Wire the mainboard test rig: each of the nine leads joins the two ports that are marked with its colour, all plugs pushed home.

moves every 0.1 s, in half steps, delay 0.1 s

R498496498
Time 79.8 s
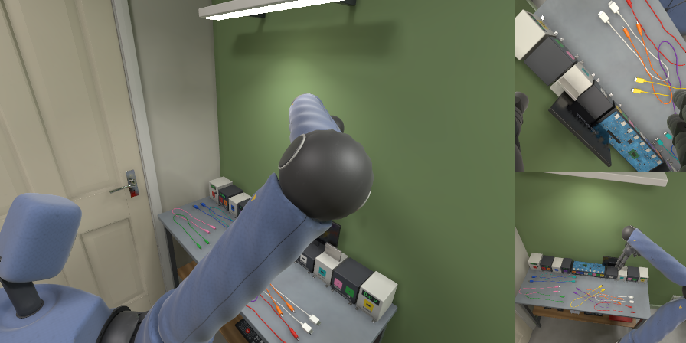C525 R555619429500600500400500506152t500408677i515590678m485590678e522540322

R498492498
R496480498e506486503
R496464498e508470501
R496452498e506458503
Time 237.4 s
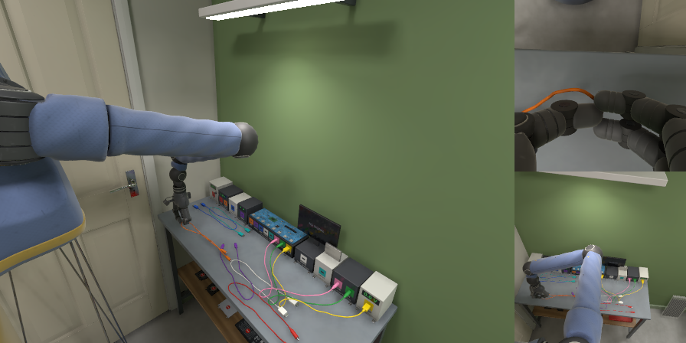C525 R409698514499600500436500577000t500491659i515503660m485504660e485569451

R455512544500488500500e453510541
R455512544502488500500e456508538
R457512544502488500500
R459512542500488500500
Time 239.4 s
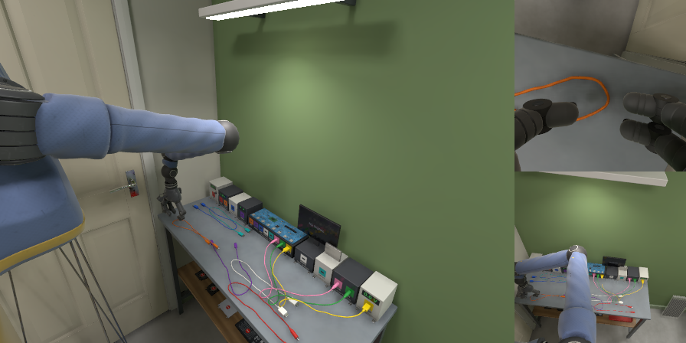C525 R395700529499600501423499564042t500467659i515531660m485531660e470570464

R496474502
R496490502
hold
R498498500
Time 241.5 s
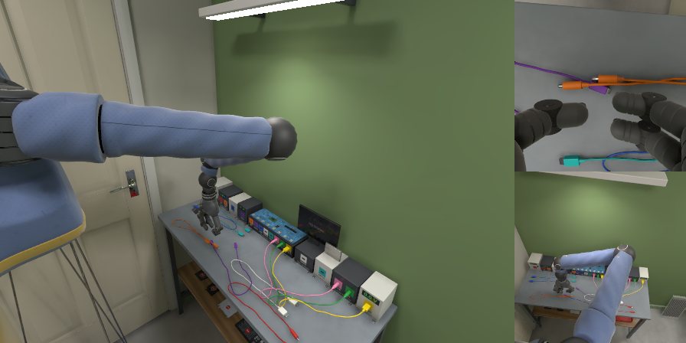C525 R452691486500600501435500576022t500477658i515521660m485522660e513556411

R589490433498508500500e535480399
R583492436500508500500e528478406
R574492441500506498500e521482418
R559492454498504498500
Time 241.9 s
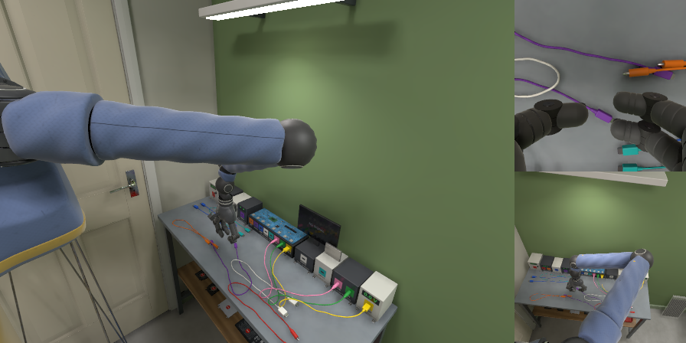C525 R472690471500600500439500579023t500477658i515522660m485522660e520552390

R539492470498504500500
R518496486
R504498496
hold
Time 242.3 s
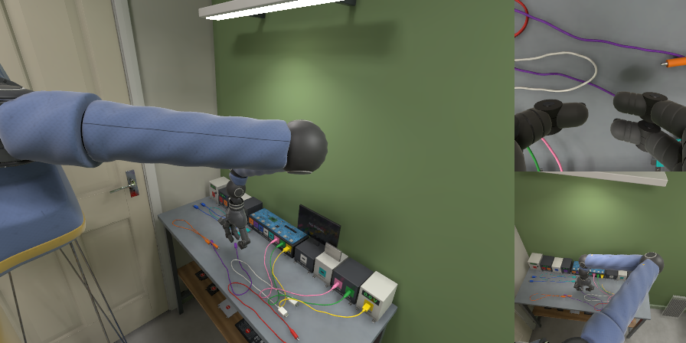C525 R482689464500600500441500581023t500477658i515522660m485522660e523550379

hold
R493508493500490498500
R487520487500478498500t500502499i500499500m500499500
R482534480500466500500t500501500i500500501m500500501
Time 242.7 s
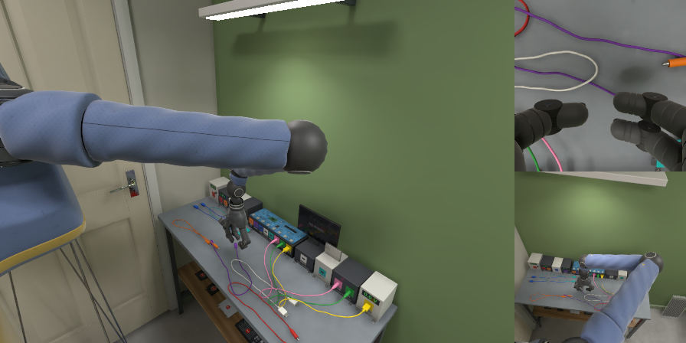C525 R482690463501600500439501579023t500477658i515522660m485522660e523550379

R480542476500456500500t500503499i500498499m500498499e498518498
R481548474502456500500t500505498i500496498m500496498e498516496
R480546478502460500500t500500501i500499500m500499500e498518496
R486542484500472500500
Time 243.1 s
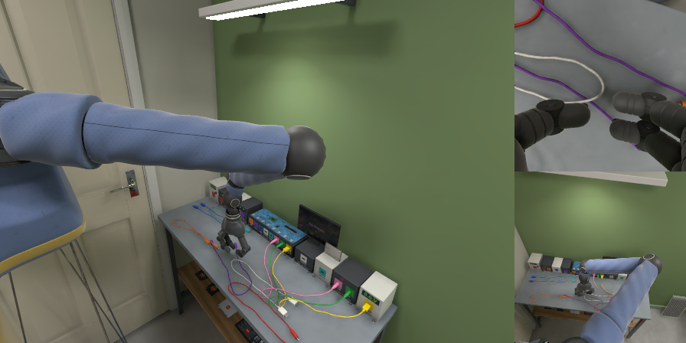C525 R478699459501600500419501558018t500480657i515520659m485520659e522554380

R493538493500486500500
R496530498
R496520498t500504500i500496500m500496500
Ri500495500m500495500
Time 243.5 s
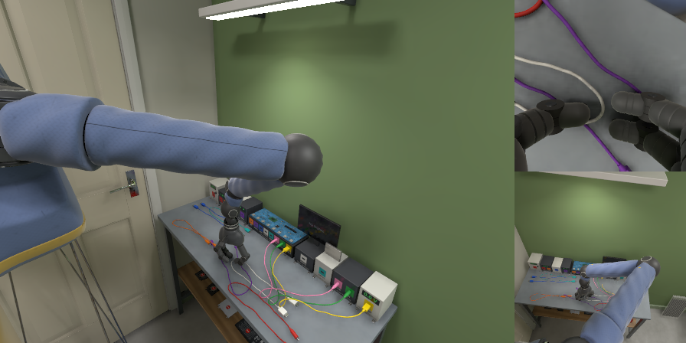C525 R477708456500600500411500546019t500478659i515520660m485520660e521558381

Rt500504500i500495500
R498500500t500504500i500495500m500495500
Ri500495500m500495500
Rt500503500i500495500m500495500
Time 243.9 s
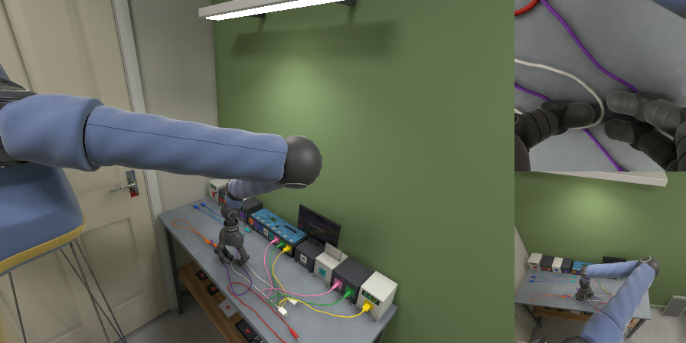C525 R477709456500600500412500547009t500483658i515515660m485515660e521559381

Rt500503500i500495500m500495500
Rt500504500i500495500m500495500
Rt500504500
Rt500504500i500496500m500496500
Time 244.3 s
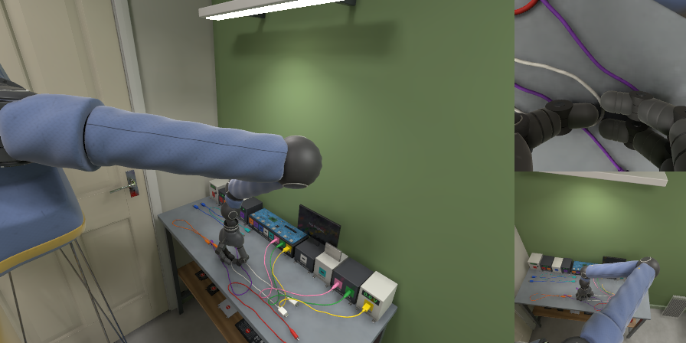C525 R477709456500600500412500547000t500487658i515509660m485509660e521559381

Rt500504500i500496500m500495500
Rt500504500i500496500
Rt500504500
Rt500501499i500499499m500499499
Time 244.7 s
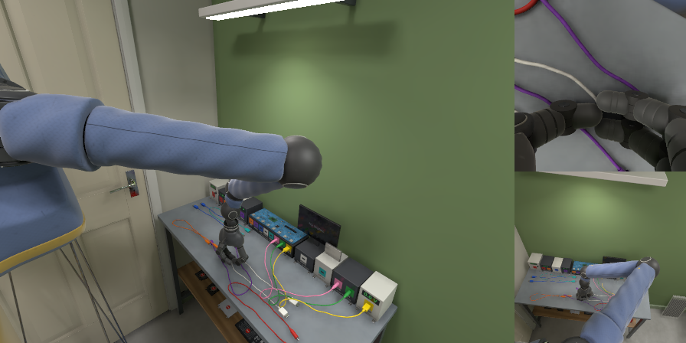C525 R477709457500600500412500547000t500490659i515505660m485505660e521559380

Rt500504497i500497498m500496498
Rt500506496i500495497m500494497
R496498498t500507496i500494497m500494497
R496488500500502500500
R493476505500506500500
R486472519500514500500
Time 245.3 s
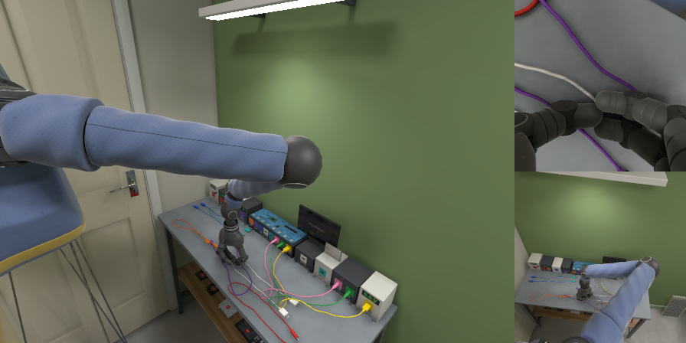C525 R477708456500600500412500547000t500491659i515505660m485505660e521559380

R477476532500524500500
R474480538500530500500
R472480539500532500500e492502537
R472482539500530500500
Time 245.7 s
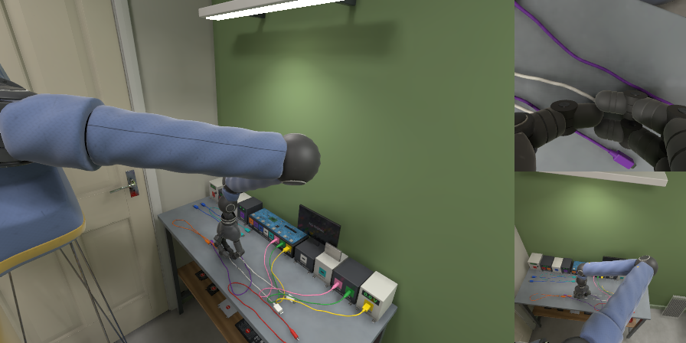C525 R473704462500600500421500561000t500491659i515504660m485505660e521559384

R472484539500526500500
R470488539500522500500
R468490539500520498500
R468494539500516498500
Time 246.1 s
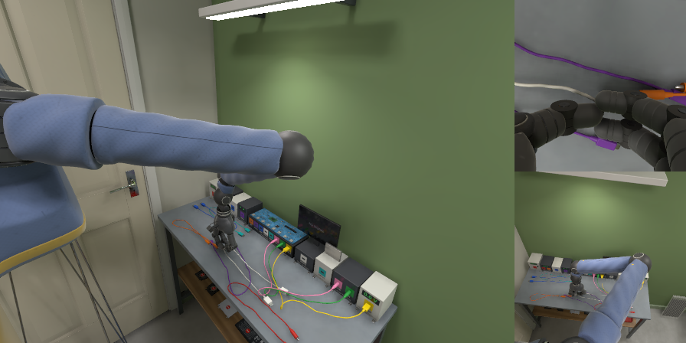C525 R467701471500600500434500575000t500491659i515504660m485505660e519560393

R468496539500512500500e486508543
R466496541500512500500
R468496539500512500500
R468496539500512500500
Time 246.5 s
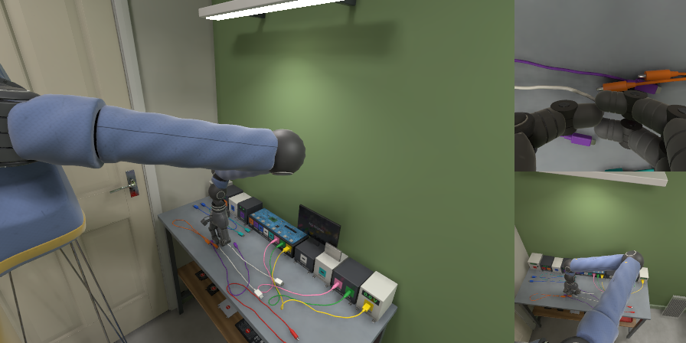C525 R461700480501600500443500582000t500491659i515504660m485505660e515561403

R468496539500512500500
R466496539500512500500
R466496539500510500500e482506540
R468496537500510500500
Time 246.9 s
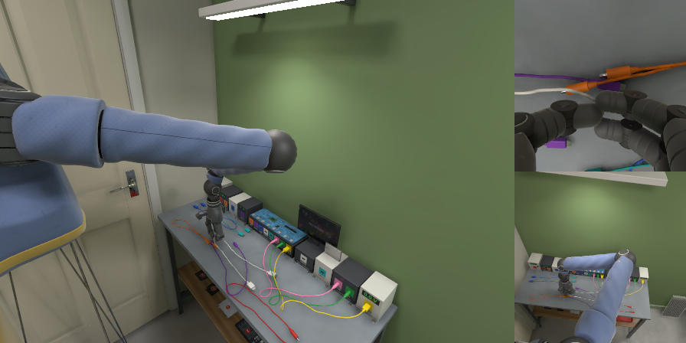C525 R454700488500600500451500587000t500491659i515504660m485505660e511564412

R468496539502512500500
R468496539502512498500
R468496539500512498500
R468496535500510500500
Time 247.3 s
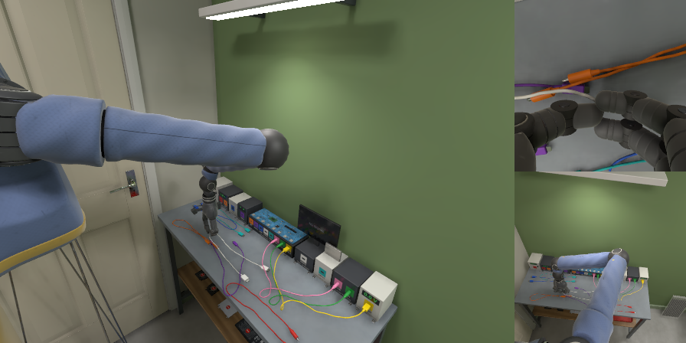C525 R448700497501600500458500591000t500491659i515504660m485505660e507566420

R473498531500510500500e481508530
R484498518e488500521
hold
hold
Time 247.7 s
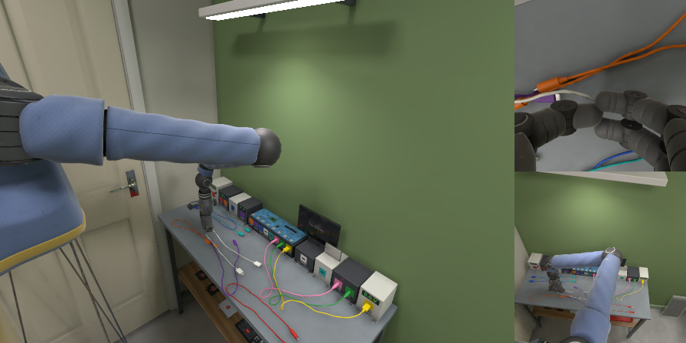C525 R443700503501600500465500594000t500491659i515504660m485505660e503567427

hold
hold
R503478490500502500500
R510456479500504500500
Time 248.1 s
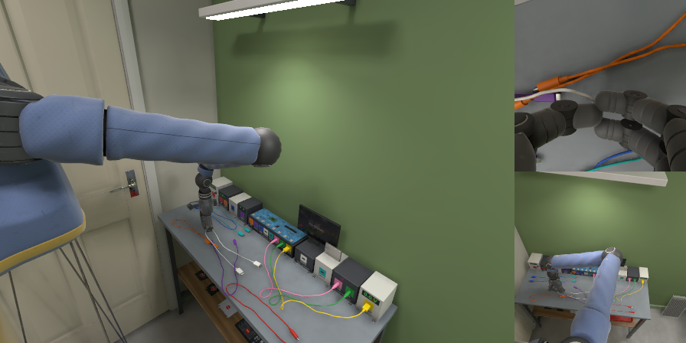C525 R443700503501600500465500594000t500491659i515504660m485505660e503567427

R517438470500504500500
R522428466500504500500
R524422466500506500500e531454457
R522426464498506502500e528444461
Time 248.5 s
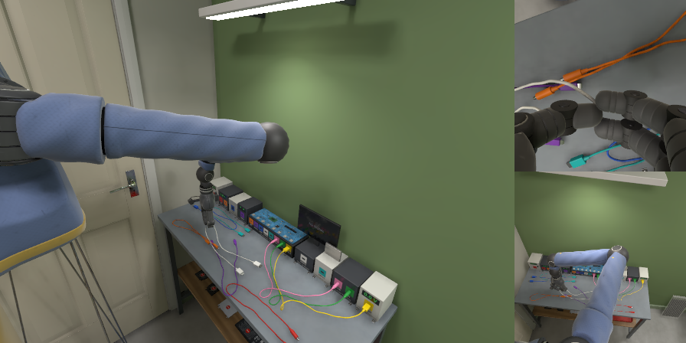C525 R447688497501600501467499595000t500491659i515504660m485505660e508560419

R522426466498504502500e523420472
R524424466498506500500e521420470
R522424466498506500500e522438458
R522426464498506500500e521446454
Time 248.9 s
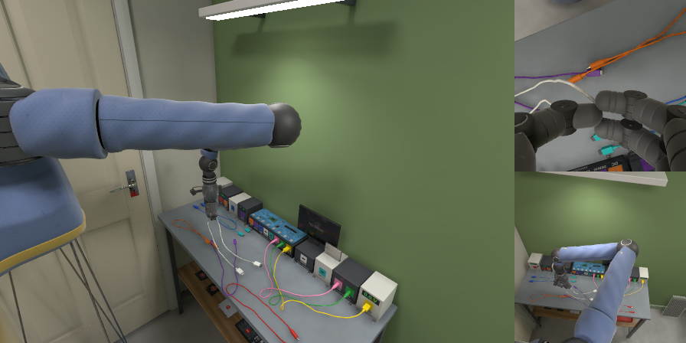C525 R452672490500600501472499596000t500491659i515504660m485505660e514545412

R524424466498506500500
R522422466498506500500
R521424468498506500500e510416463
R521422470498506500500e506410464
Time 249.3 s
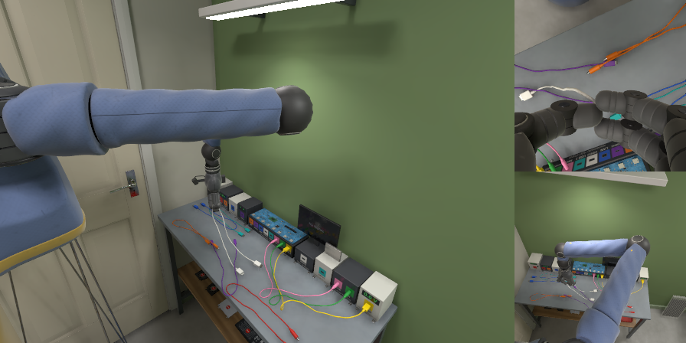C525 R457656482500600501476499597000t500491659i515504660m485505660e518534401

R519422474498506500500e504412460
R515426475498506502500e500422462
R511424491498506500500e499440474
R501432506498508500500e495458491
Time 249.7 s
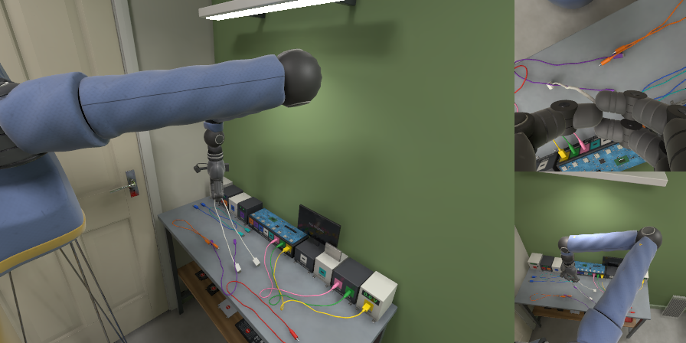C525 R462639476500600501480499598000t500491659i515504660m485505660e519513394

R489444525498510500500e484440516
R480456536500510500500e476440534
R478462538498508500500e483464532
R481470530498506500500e490482523
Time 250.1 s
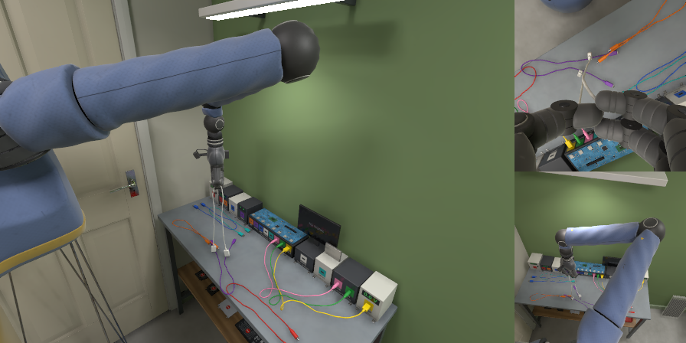C525 R461627480500600500487500599000t500491659i515504660m485505660e516501396

R488484515500504500500
R496492504
hold
hold
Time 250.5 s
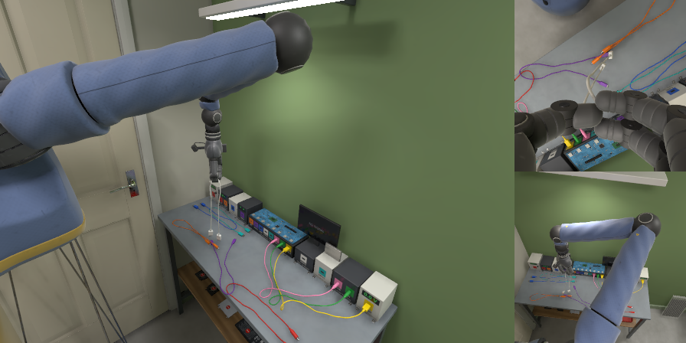C525 R459623484500600500490500600000t500491659i515504660m485505660e514498400

hold
hold
hold
hold
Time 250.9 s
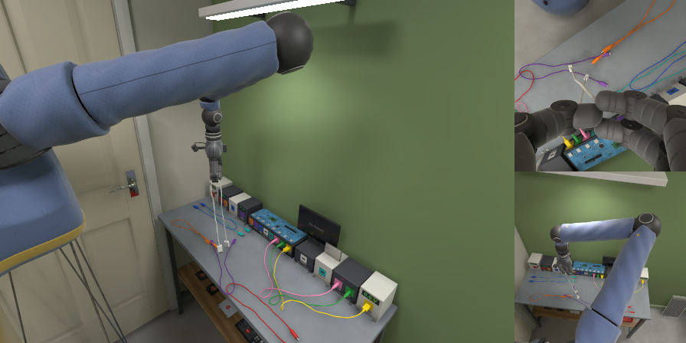C525 R459623484500600500490500600000t500491659i515504660m485505660e514498400

hold
hold
hold
hold
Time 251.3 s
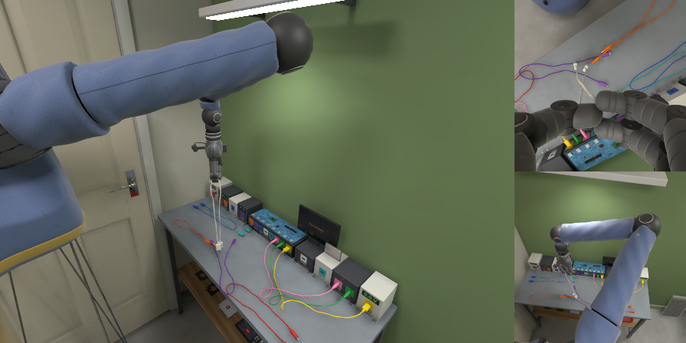C525 R459623484500600500490500600000t500491659i515504660m485505660e514498400

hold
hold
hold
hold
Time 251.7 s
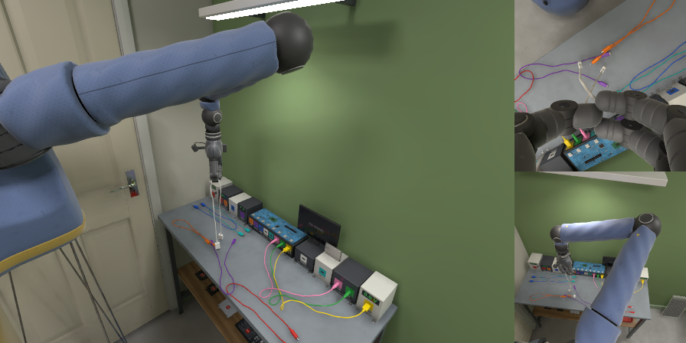C525 R459623484500600500490500600000t500491659i515504660m485505660e514498400

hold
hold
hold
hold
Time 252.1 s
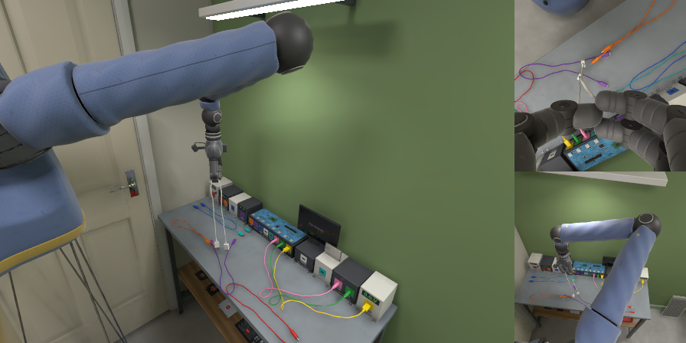C525 R459623484500600500490500600000t500491659i515504660m485505660e514498400

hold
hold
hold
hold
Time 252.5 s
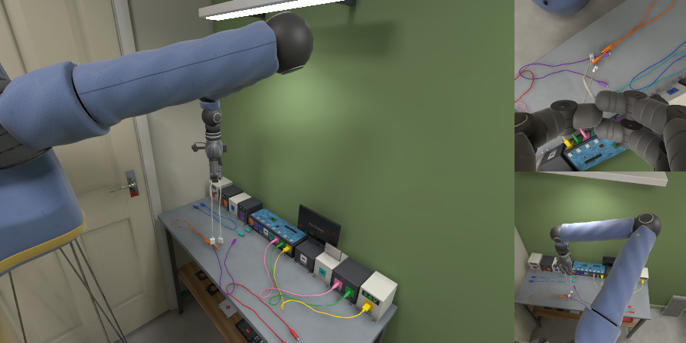C525 R459623484500600500490500600000t500491659i515504660m485505660e514498400

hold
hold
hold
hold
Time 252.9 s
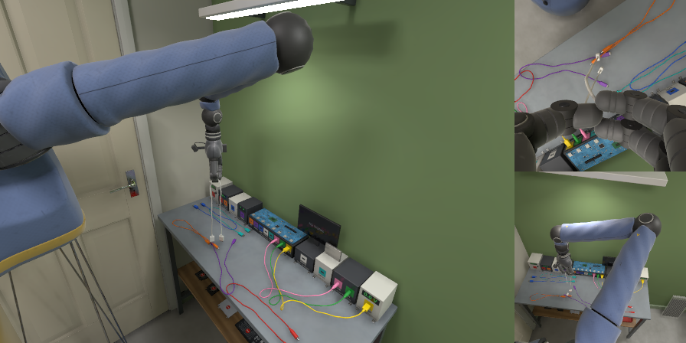C525 R459623484500600500490500600000t500491659i515504660m485505660e514498400

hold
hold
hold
R496498502500498500500
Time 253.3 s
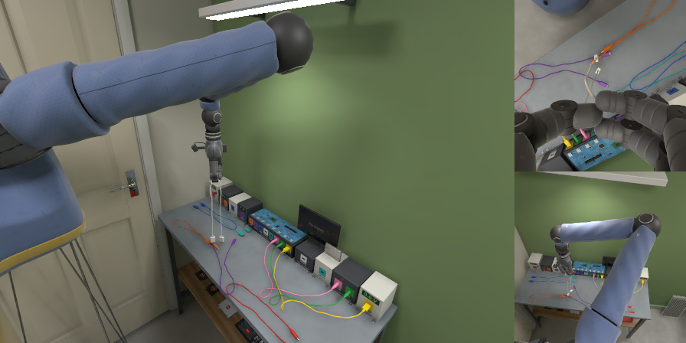C525 R459623484500600500490500600000t500491659i515504660m485505660e514498400

R495498506500488500500
R497500510500478500500
R496502516500464500500
R496504520500454500500e492494517
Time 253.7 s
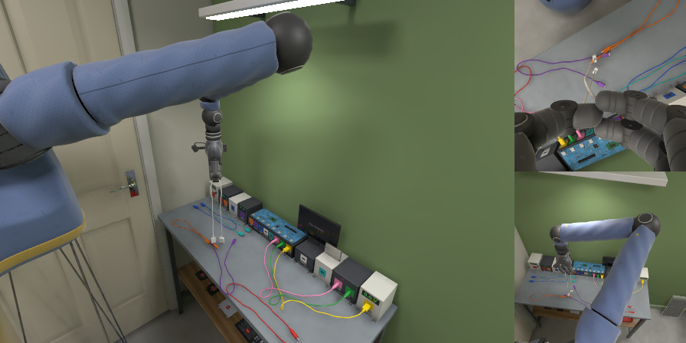C525 R459624485500600500482500598000t500491659i515504660m485505660e513498401

R496504522500450498500
R496506524500450498500
R489510529500450500500
R480514538502452500500
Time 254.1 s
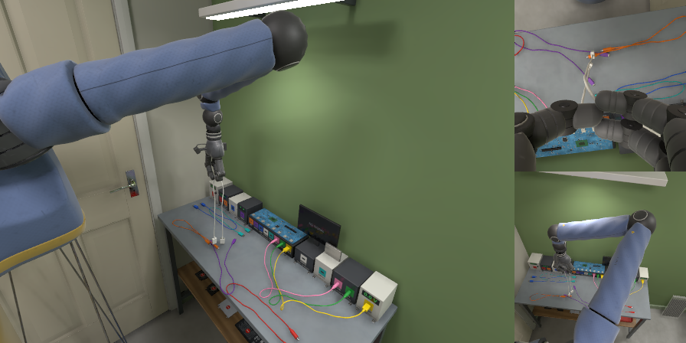C525 R459625490500600500448500585000t500491659i515504660m485505660e511497406

R467518549502466500500e478508556
R454522558500480498500
R447526561500490498500
R445528561
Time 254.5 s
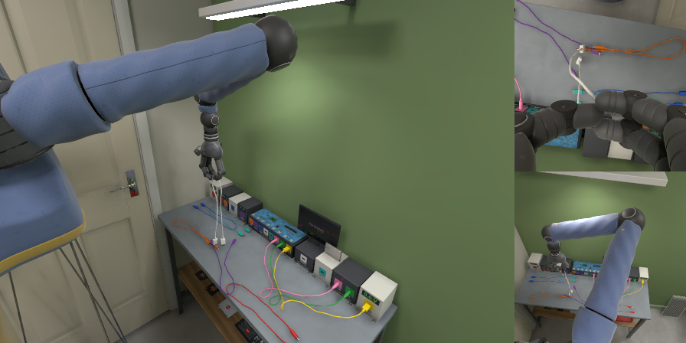C525 R453630500500600500427500569000t500491659i515504660m485505660e506498419

R448528557502498500500e469526565
R450532553e467526563
R452536551e468534561
R450542551e468542561
